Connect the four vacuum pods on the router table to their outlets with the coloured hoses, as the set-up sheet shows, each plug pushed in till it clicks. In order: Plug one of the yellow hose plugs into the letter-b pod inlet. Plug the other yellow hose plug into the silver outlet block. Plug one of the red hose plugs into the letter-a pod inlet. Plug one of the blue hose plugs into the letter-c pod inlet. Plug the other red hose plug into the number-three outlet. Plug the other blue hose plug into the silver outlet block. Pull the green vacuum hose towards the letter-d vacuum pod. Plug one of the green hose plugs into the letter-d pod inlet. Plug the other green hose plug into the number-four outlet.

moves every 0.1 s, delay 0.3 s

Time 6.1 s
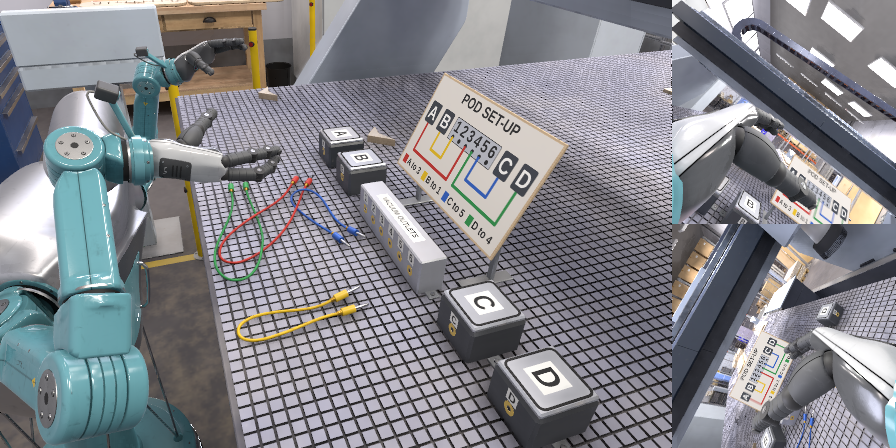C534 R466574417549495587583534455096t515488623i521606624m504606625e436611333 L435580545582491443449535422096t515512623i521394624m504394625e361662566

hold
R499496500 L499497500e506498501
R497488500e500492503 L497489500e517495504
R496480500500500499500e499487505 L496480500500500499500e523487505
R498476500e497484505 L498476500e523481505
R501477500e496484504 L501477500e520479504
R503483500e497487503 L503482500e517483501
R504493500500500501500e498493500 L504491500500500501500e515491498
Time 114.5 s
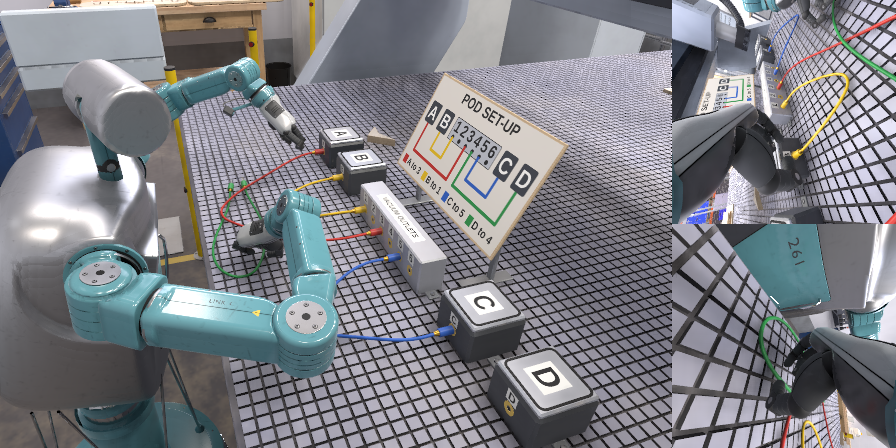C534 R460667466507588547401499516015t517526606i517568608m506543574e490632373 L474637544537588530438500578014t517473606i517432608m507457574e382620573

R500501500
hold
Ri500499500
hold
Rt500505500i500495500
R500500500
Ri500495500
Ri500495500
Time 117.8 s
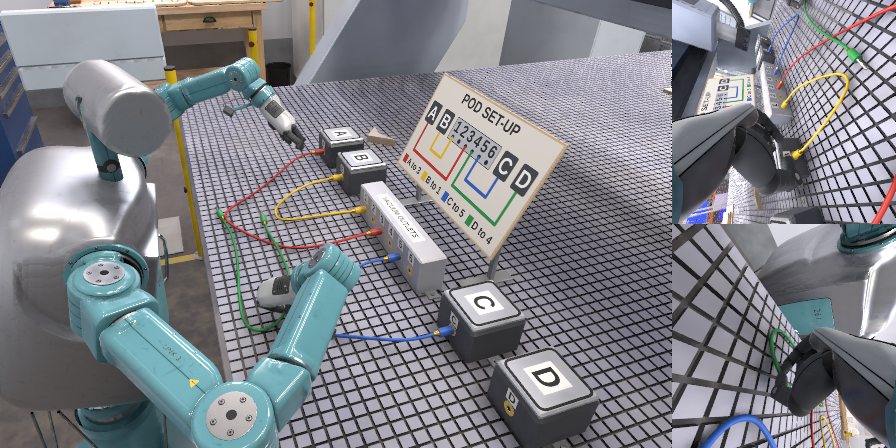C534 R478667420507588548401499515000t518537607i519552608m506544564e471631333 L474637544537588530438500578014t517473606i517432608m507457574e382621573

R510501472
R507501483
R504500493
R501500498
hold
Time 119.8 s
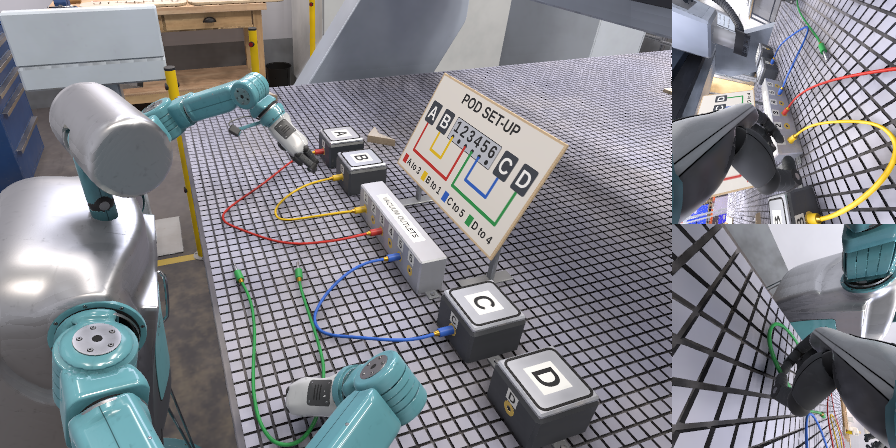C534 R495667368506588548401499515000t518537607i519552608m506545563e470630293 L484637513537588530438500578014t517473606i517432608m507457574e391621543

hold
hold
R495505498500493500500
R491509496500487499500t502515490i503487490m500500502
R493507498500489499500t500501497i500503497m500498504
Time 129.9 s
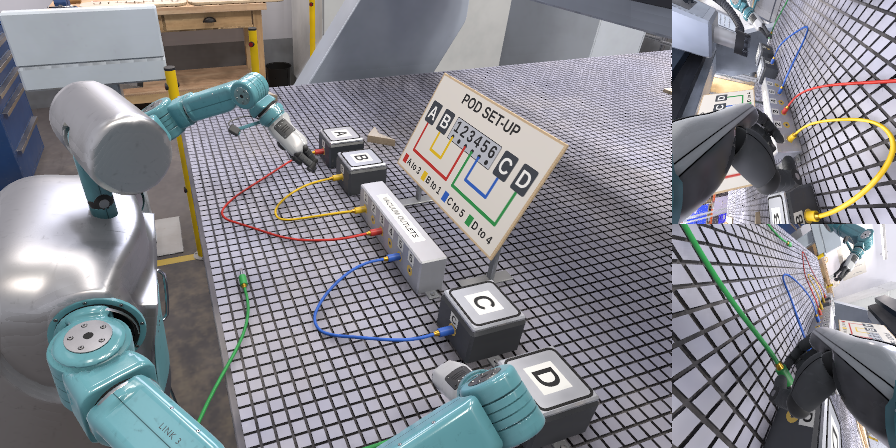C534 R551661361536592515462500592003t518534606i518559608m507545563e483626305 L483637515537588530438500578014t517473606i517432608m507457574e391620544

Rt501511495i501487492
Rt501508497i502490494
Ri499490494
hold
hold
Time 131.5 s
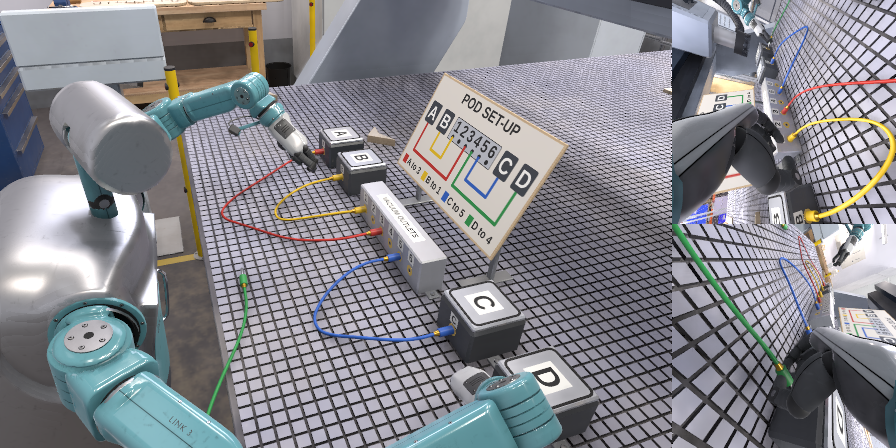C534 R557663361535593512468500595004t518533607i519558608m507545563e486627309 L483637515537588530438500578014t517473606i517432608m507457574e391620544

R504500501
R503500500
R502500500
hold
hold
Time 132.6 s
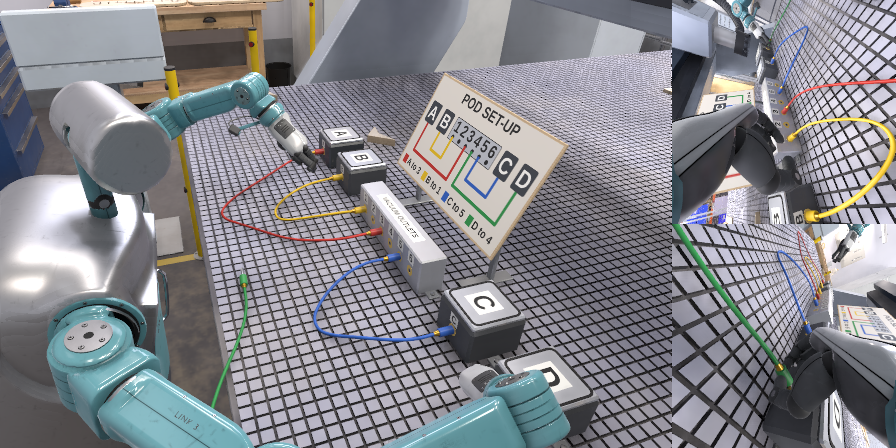C534 R560663362537592513468500595004t518533607i519558608m507545563e488627312 L483637515537588530438500578014t517473606i517432608m507457574e391620544

R505500502t501516492i501483489
R506500502t502518491i503482488
R506499501t502520489i504480486
R505499501
R506499501
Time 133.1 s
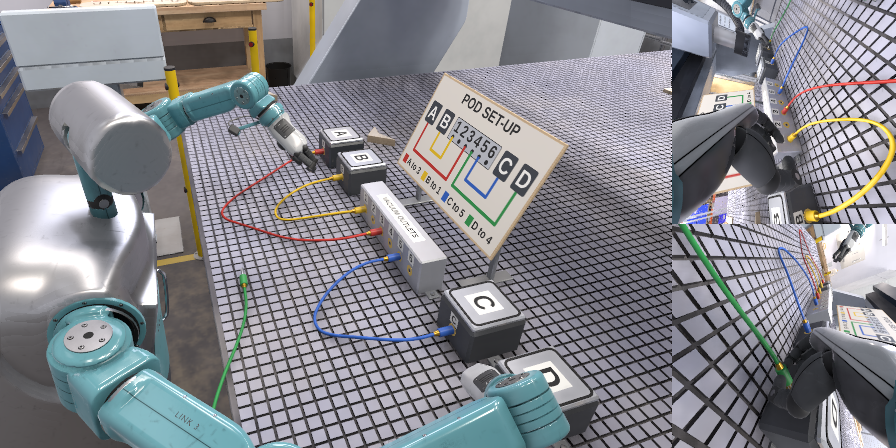C534 R562663363539591514467500595003t519533606i519558608m507545563e488628313 L483637515537588530438500578014t517473606i517432608m507457574e391620544

R507499502
R507499502
R507499502
R508499502
R508499503e505495507
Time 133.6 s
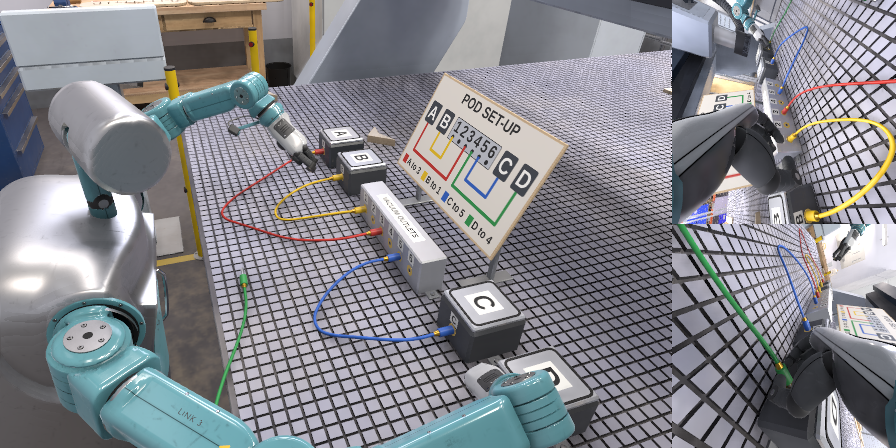C534 R563663363539591514467500594003t520534606i519558608m507545563e489628315 L483637514538588530438500578014t517473606i517432608m507457574e391620544

R508499503
R508498503
R508498503
R508498502
R508498503
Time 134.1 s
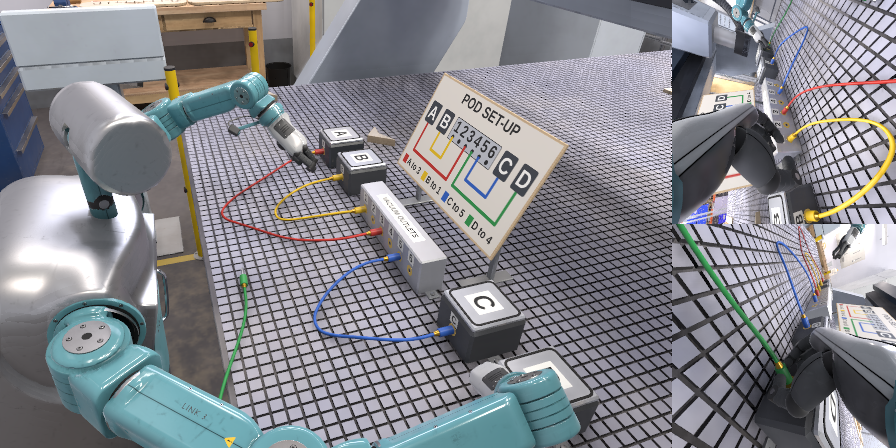C534 R565663364539591514467500595003t520534606i519558608m507545563e490627317 L483637514538588530438500578014t517473606i517432608m507457574e391621544

Rt500520489i504480487
hold
R507499502
hold
hold
R504499501
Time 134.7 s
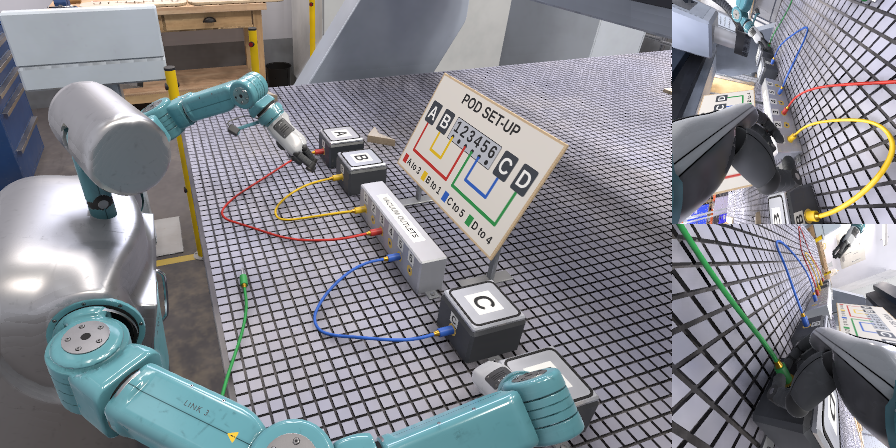C534 R566663364539591514467500594003t521534606i519558608m507545563e491626319 L483637514538588530438500578014t517473606i517432608m507457574e391621544

R501499500
R499499500
R497499499
R497499499
hold
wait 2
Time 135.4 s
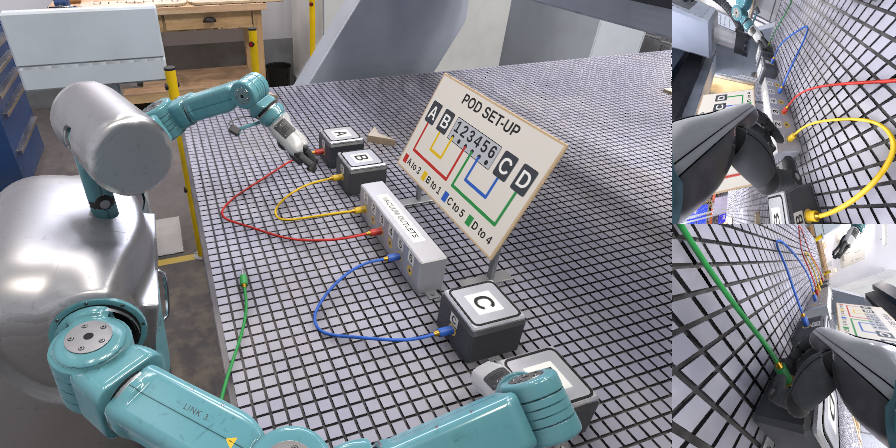C534 R565663364540591514468500595003t519534606i518559609m507545563e490627316 L484637515537588530438500578014t517473606i517432608m507457574e391621544

hold
R498498500t501510494i502489493
Rt501500500i500499500
R498497500t500499500i500501500
Rt500499500i500502500
R499498500t500498499
R499497500t500497501i500502499
R498493500t499492500i499508498m500499504
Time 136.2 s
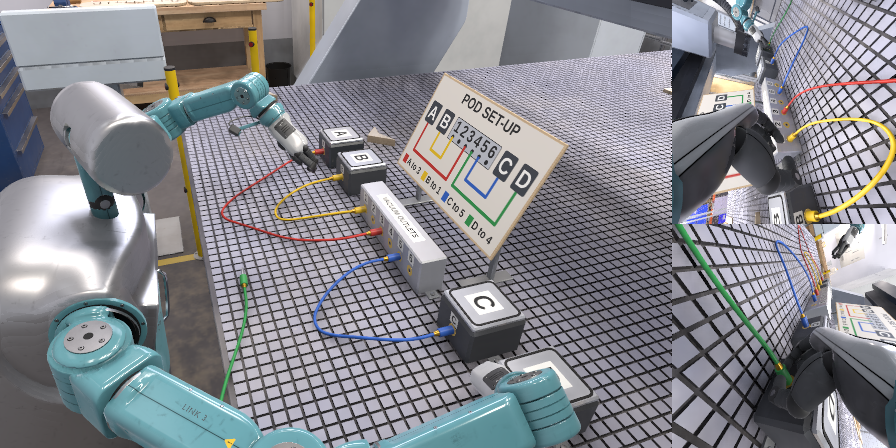C534 R565662364540591514468500595005t519533607i518560610m507545563e490627316 L483637514537588530438500578014t517473606i517432608m507457574e391621544

R497488499t499495500i499507499m500498507
R494479498m500498507
R490473498500499500500t499500500i500501500m500500506
R480474505500495500500m500500505
R470480515500489500500i500499500
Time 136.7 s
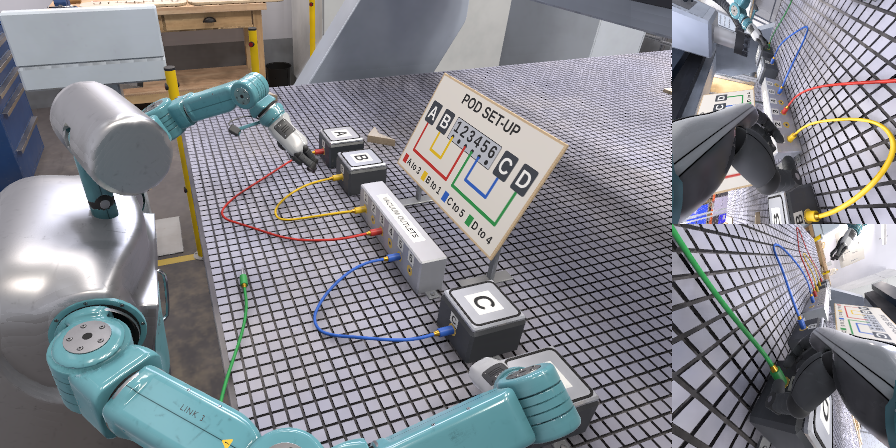C534 R564659364540591514468500595015t518526607i517567608m507544566e490625316 L483637514537588530438500578014t517473606i517432608m507457574e391621544

R462486523500485500500e493495490
R458490528501484500500e494497491
R457494530501484501500e496499494
R457497531500484501500
R457498532500483501500
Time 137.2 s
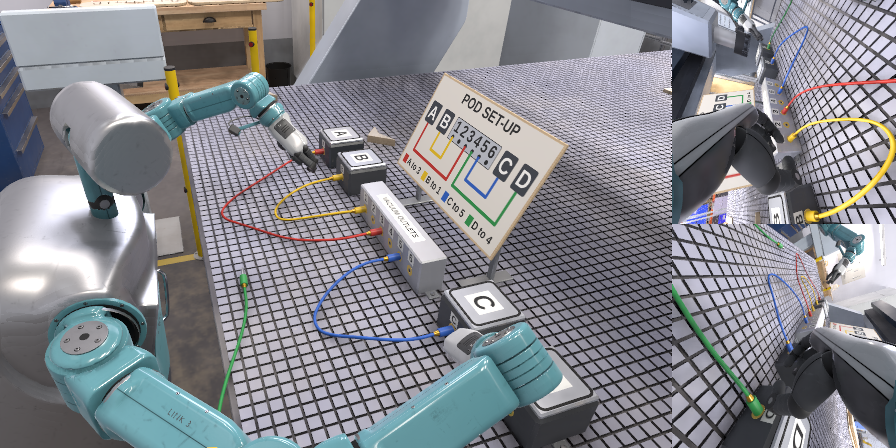C534 R552648369538591519456500590015t517526607i517568608m507543574e487622311 L483637514537588530438500578014t517473606i517432608m507457574e391620544

R457498532501483500500
R457499533501483500500
R458500533500484501500e506499509
R458501533500484501500e507498511
R458501532501483500500e508499513
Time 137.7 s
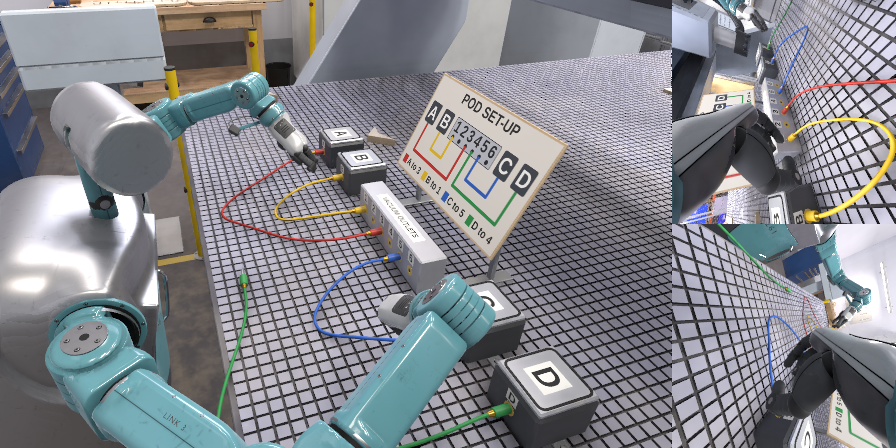C534 R529646386531590529432500573014t517526607i517567608m507543574e486622310 L483637515537588530438500578014t517473606i517432608m507457574e391621544

R457502532501483500500
R458502532500484501500
R458503532500484501500
R458504532501483500500
R458504532501483500500e512499530
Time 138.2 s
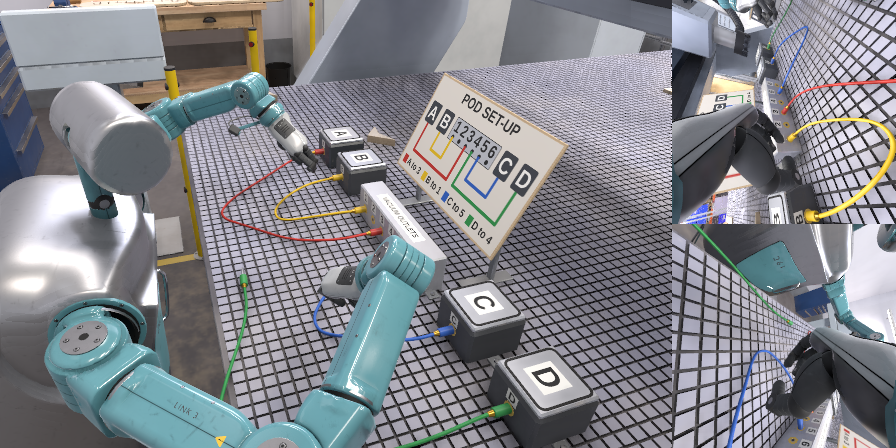C534 R507646403521590537413500550014t517526607i517567608m507543574e490622316 L483637514537588530438500578014t517473606i517432608m507457574e391620544

R458504533500484500500e512497534
R458505533500484500500e511499538
R459507533501484501500e510503541
R459508532501484501500e507502543
R459509532500484500500e505503546
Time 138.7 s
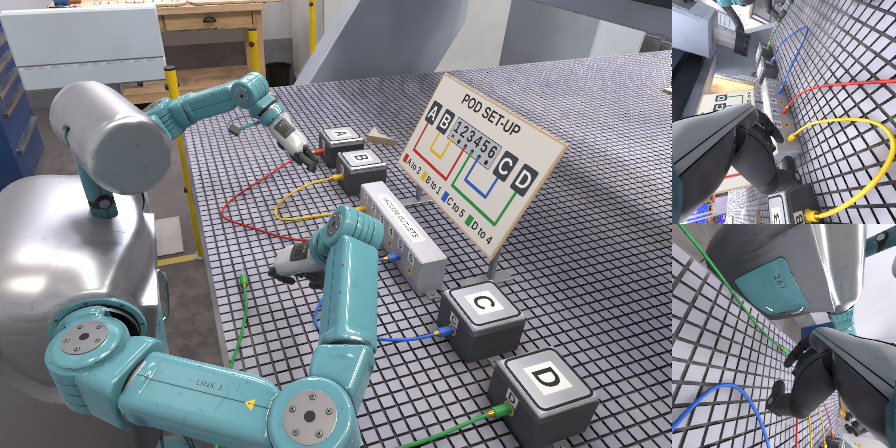C534 R484648421510590542402500522014t517526607i517567608m507543574e497622331 L483637514537588530438500578014t517473606i517432608m507457574e391620544

R459511532501484500500e502504547
R461515530501484500500e499507547
R471517522501487500500e497509536
R481516514500491500500e497509524
R492511506500495501500e498506511
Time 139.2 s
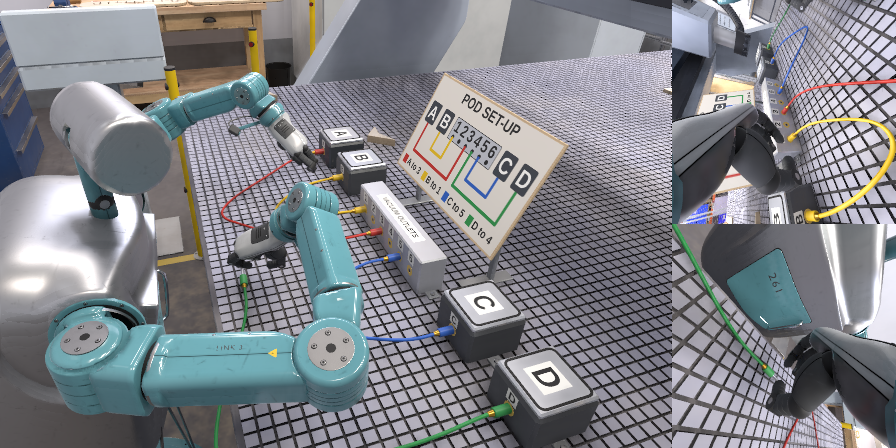C534 R462652438497590543400500493014t517526607i517567608m507543574e500623355 L483637515537588530438500578014t517473606i517432608m507457574e391621544

R498504502e499503503
hold
hold
hold
hold
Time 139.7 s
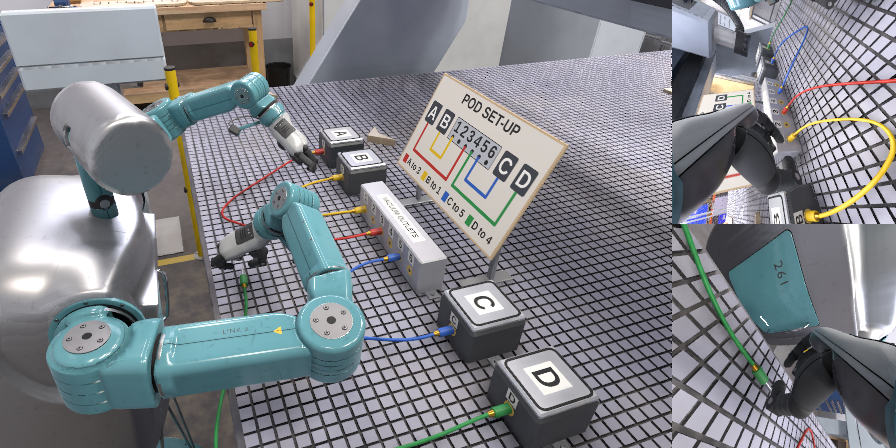C534 R453659445490590542402499478014t517526607i517567608m507543574e499626367 L483637514537588530438500578014t517473606i517432608m507457574e391620544

hold
R500506500500500499500
R501513500
R501517499
R501516499
R500515500
R500513500
